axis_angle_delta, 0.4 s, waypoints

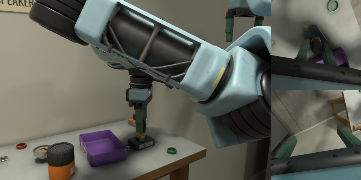R 428 -59 329, 0 0 -100, 0 100 0, 110. L 427 315 63, 1 0 -100, -81 58 -1, 35. Base. Camera -152 555 298, 92 -35 -19, -36 -93 0

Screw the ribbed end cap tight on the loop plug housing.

right position: 0.0 0.0 0.0
left position: 0.0 0.0 0.1; rotation: -0.01 0.00 1.00 51.0
base: 0.0 0.0 0.0
